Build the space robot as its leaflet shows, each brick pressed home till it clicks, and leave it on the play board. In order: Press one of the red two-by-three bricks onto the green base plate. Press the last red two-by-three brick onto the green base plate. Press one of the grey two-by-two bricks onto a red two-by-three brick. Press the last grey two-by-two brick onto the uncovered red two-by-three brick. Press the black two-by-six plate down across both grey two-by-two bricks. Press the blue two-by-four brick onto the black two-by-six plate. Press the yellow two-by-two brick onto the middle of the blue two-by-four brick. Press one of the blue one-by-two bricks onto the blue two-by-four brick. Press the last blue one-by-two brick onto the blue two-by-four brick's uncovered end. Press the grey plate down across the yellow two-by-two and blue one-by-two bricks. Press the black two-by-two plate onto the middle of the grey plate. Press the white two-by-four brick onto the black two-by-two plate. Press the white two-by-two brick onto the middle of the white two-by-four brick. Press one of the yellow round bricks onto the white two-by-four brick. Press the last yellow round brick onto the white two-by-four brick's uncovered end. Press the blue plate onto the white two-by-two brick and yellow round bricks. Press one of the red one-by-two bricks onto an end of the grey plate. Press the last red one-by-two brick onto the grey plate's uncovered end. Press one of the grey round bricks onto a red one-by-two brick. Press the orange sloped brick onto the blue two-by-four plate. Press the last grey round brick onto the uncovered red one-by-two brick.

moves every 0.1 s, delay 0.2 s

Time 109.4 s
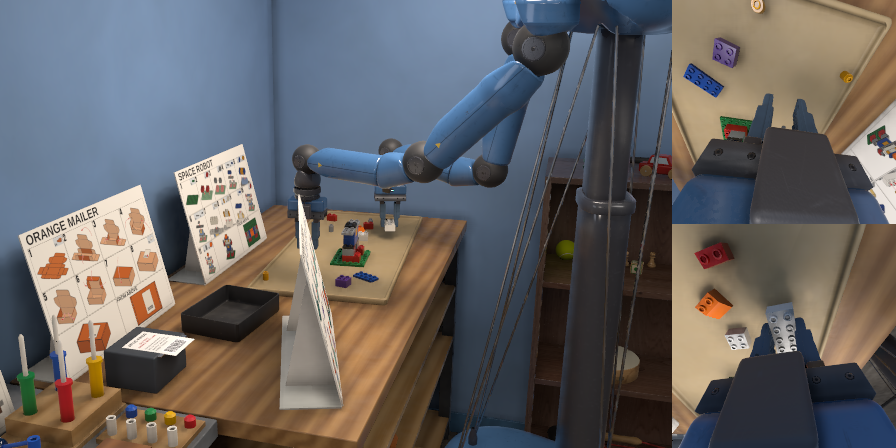C517 R541668804500600500600500499030e607614758 L481656714500600500402500520029e550591674

R478472464500504500500
R474468459500504500500
R474467457499505500500
R473470455499505501500
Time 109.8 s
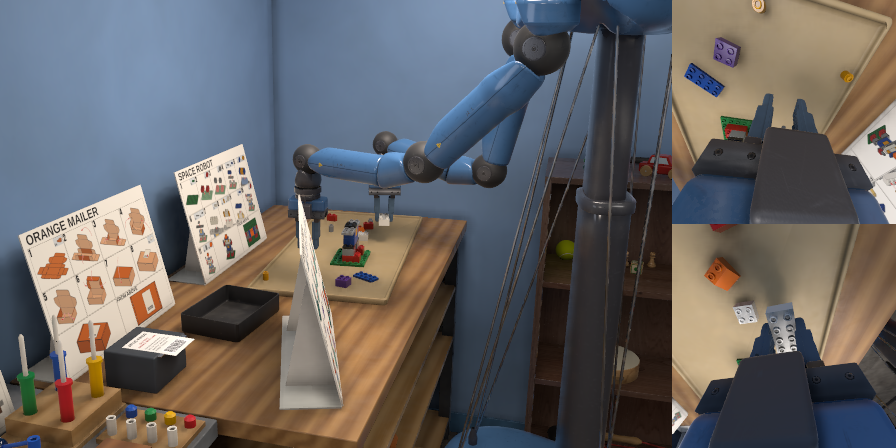C517 R535659793500600501600500495030e605614757 L481656715500600500402500520029e550591674

R471475453499505501500
R470483452499505501500
R471491452499506500500
R475497457500505499500
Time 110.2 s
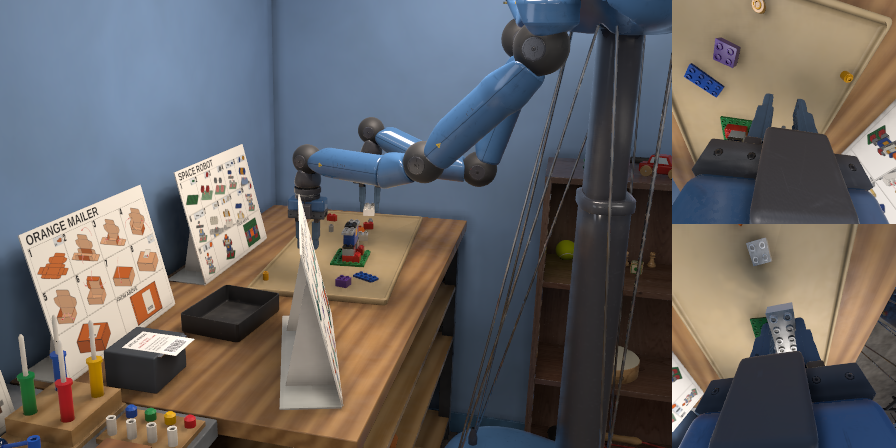C517 R521646771499600501599501487030e594611754 L481656715500600500402500520029e550591674

R480502466500504499500
R488507481
R495509493
R499507498
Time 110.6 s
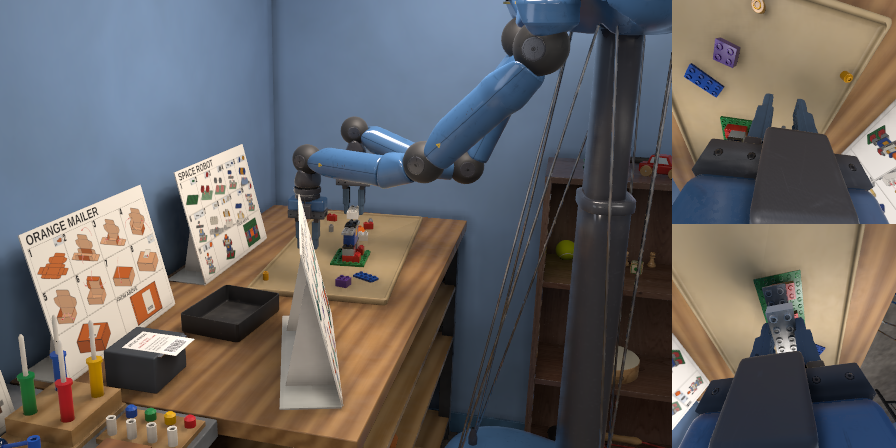C517 R511645754501600501598499480030e587609750 L481656714500600500402500520029e550591674

hold
hold
hold
R501500500
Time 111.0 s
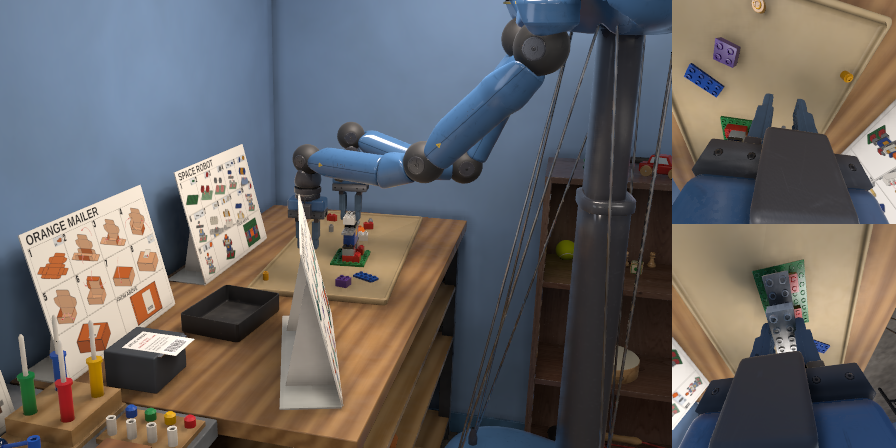C517 R510648754500600500598500480030e587609750 L481656715500600500402500520029e550591674

R501501500
R501501500500499500500
R501501500
R500502500
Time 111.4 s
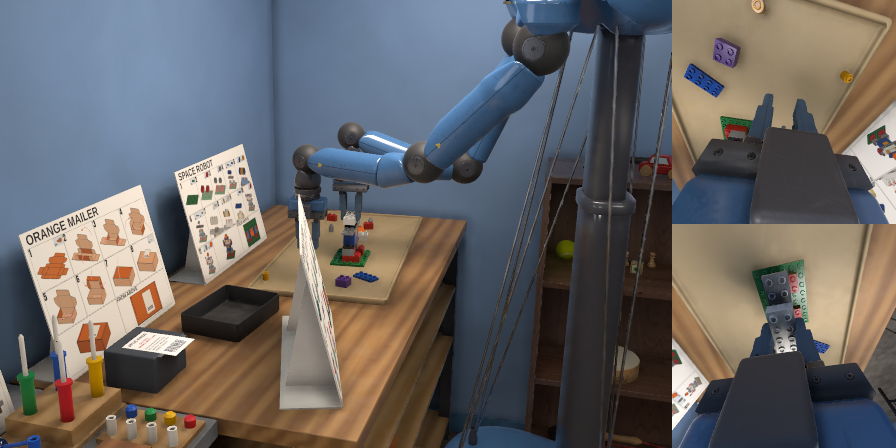C517 R510648753500600500598500480030e587609750 L481656714500600500402500520029e550591674

R500502500
R500503500
R500505500
R500506500
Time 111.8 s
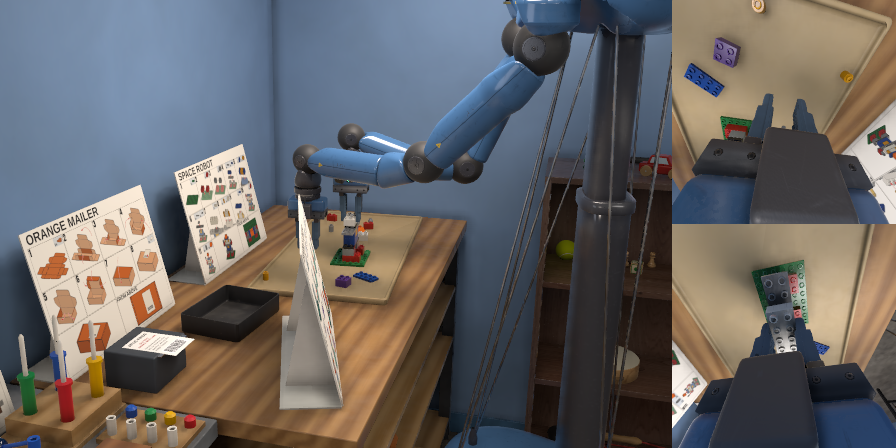C517 R510649753500600500598500481030e588609750 L481656714500600500402500520029e550591674

R500508500
R500507500
hold
hold
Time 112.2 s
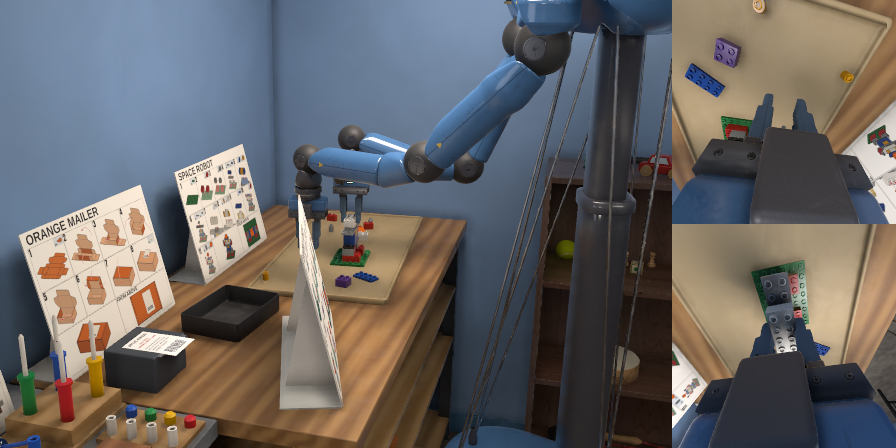C517 R510650753500600500598500480030e588609750 L481656714500600500402500520029e550591674

R500503500
R500501500500500500513
R500500500
hold
hold
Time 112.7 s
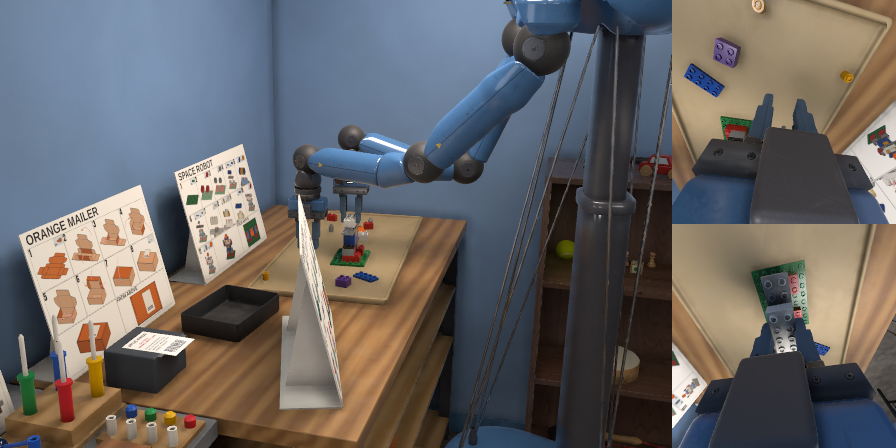C517 R510650753500600500598500481030e588609750 L481656714500600500402500520029e550591674

hold
hold
R500498500
R500490500
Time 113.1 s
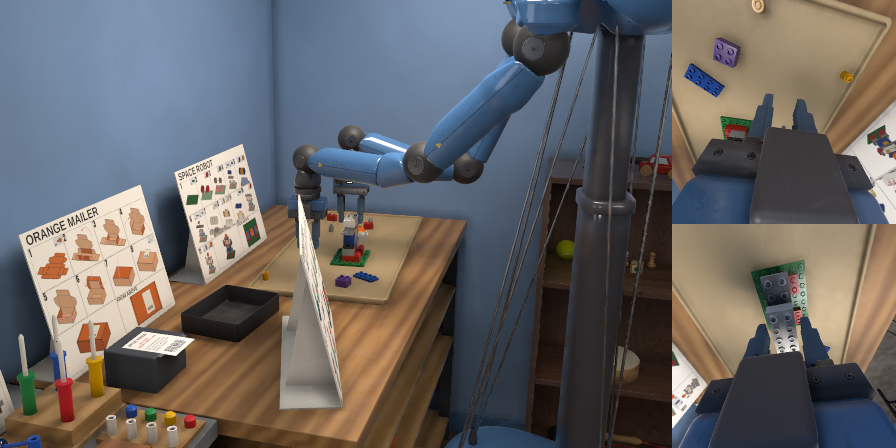C517 R510650753500600500598500481043e588609750 L481656714500600500402500520029e550591674

R501482501500499500500
R502481508501492501500
R504485518503483502500
R507492531505469501500
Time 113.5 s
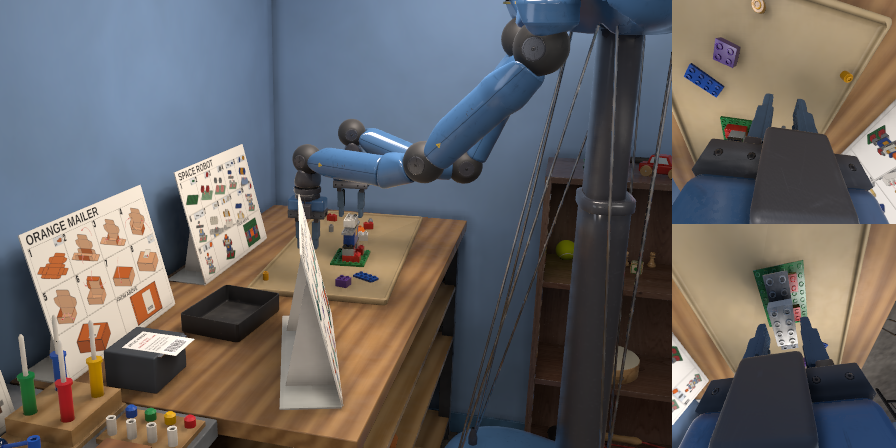C517 R510644755499600501599501486043e587609750 L481656714500600500402500520029e550591674

R510499542506458499500
R510506547507454500500
R509512547507453502500
R509517545506452504500
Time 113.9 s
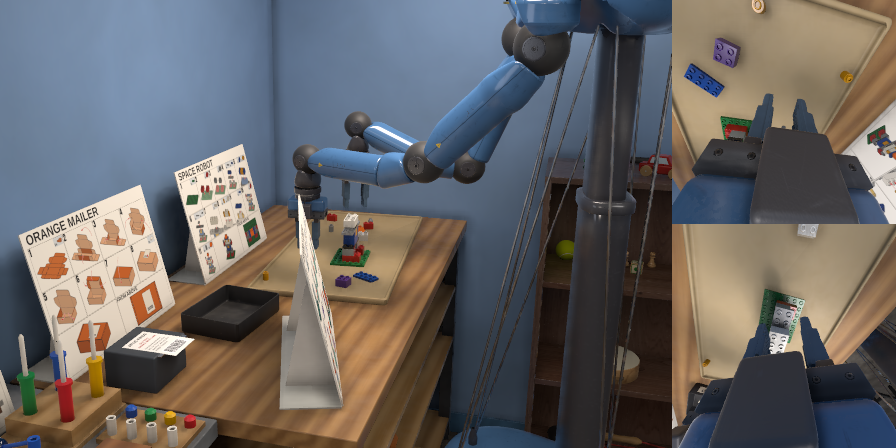C517 R514643772495600508591501542043e591610754 L481656714500600500402500520029e550591674

R509520544505452505500
R508521541504456506500
R507519536503461506500
R505514526502471504500
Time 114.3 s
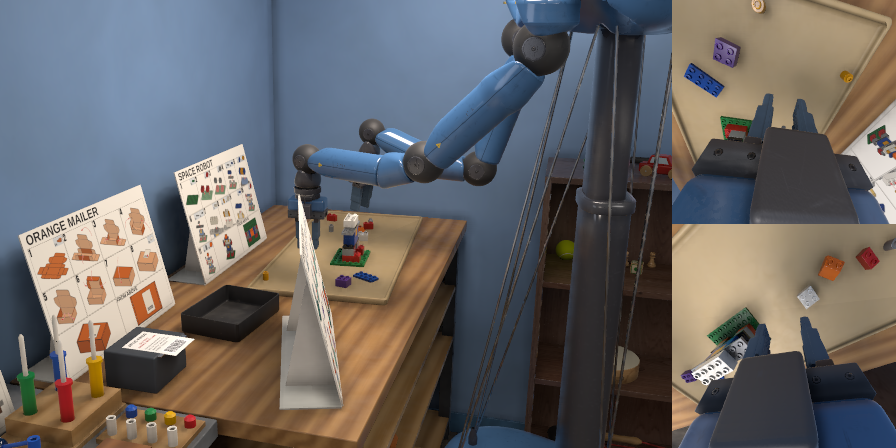C517 R518650789484598508549501587043e598612756 L481656714500600500402500520029e550591674

R503508516502482503500
R501504507501491502500
hold
R500500500
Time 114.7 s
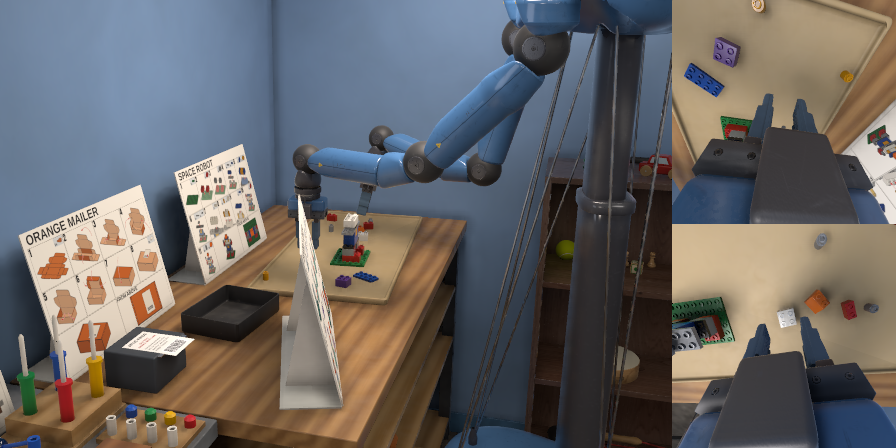C517 R520656799476597503512500599043e603613759 L481656715500600500402500520029e550591674

hold
hold
R500503500e500504500 L500503500e500504500
R500511500e500512500 L500511500e500512500
R500518499e500519500 L500519500e500518500
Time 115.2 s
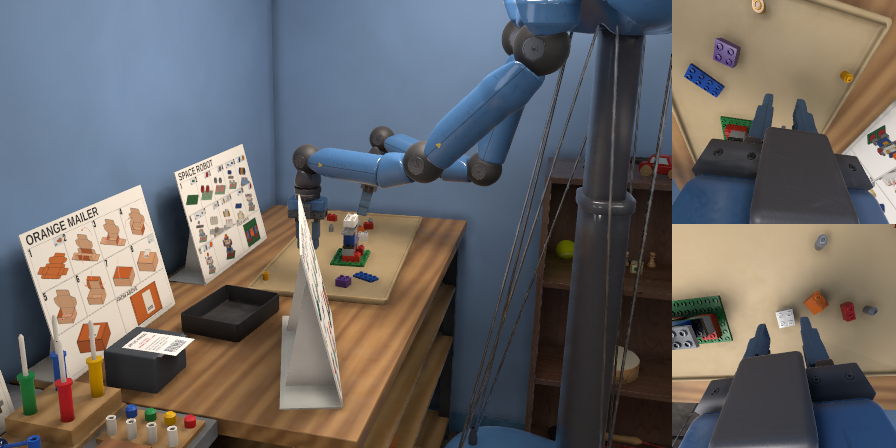C517 R520656799476597503512500599043e603613759 L481656714500600500402500520029e550591674

R500520500e500521500 L500521500e500520500
R500517500e500519500 L500517500e500519500
R500510500e500512500 L500510500e500512500
hold
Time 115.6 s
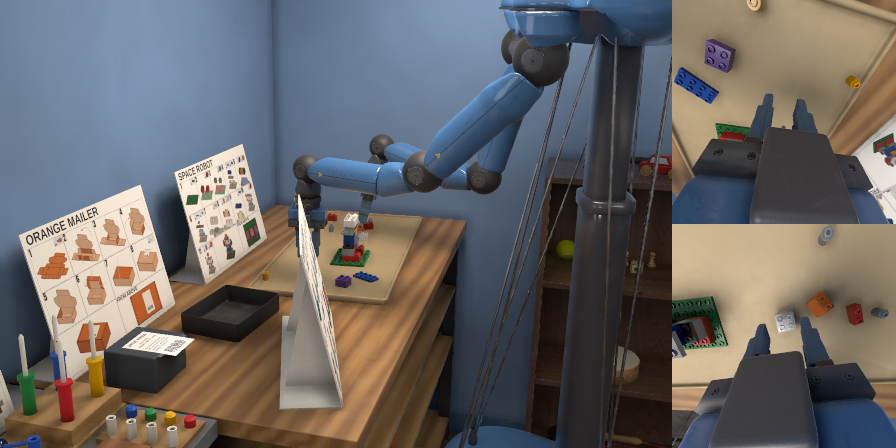C517 R520663799476597503512500599043e603620759 L481663714500600500402500520029e550598674

hold
hold
hold
hold
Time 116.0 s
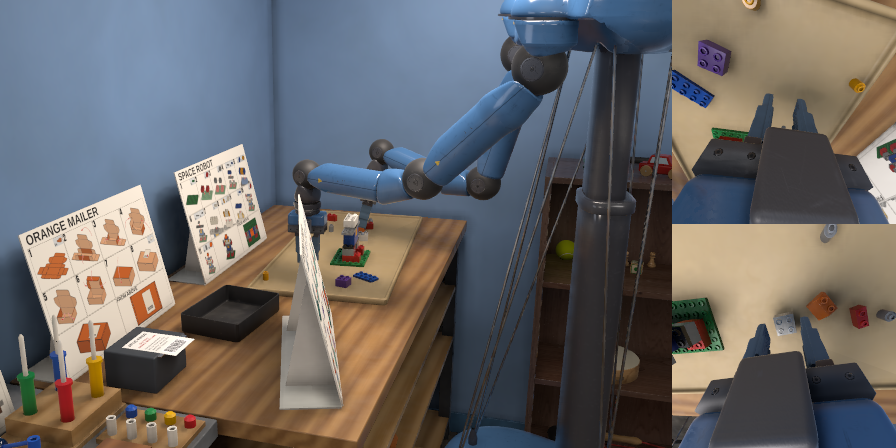C517 R520665799476597503512500599043e603623759 L481666715500600500402500520029e550601674

R500511500500498500500
R501521499500496500500
R502522499
R501517500500499500500
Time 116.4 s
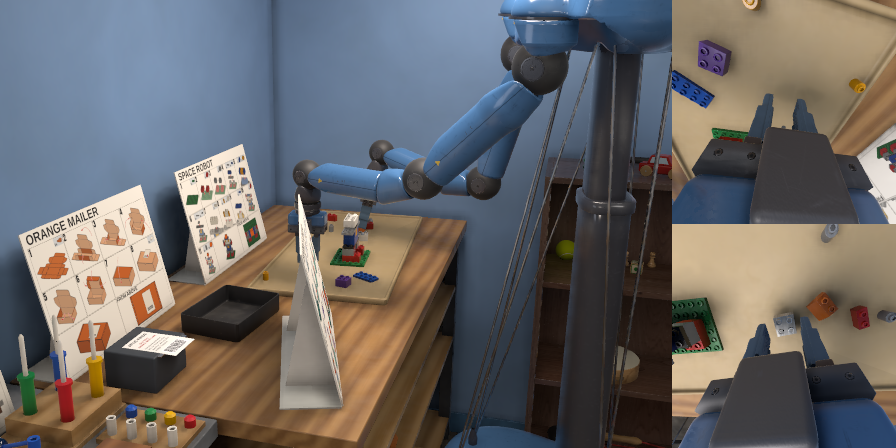C517 R520669799476597502510500600043e603623759 L481666714500600500402500520029e550601674

R500509500
hold
hold
R501500500500500500460
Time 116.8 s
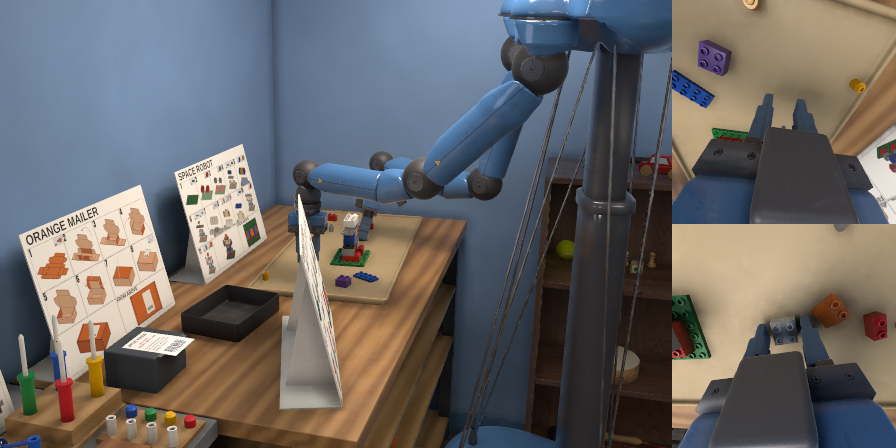C517 R520675799476597502508500600043e603623759 L481666715500600500402500520029e550601674

R501500500500500500460
R500500500500500500460
R500500500500500500461
hold
hold
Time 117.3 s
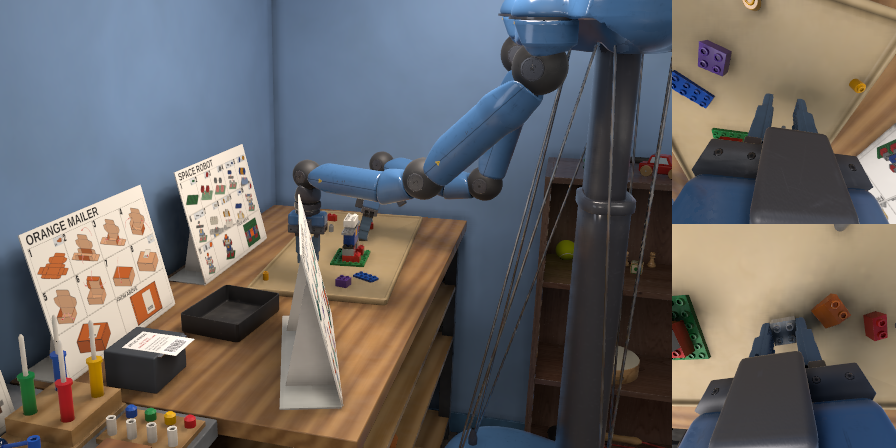C517 R520675799476597502508500600031e604623759 L481666714500600500402500520029e550601674

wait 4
R500491499
R499480495
R496469484500501500500
R494462472500502500500
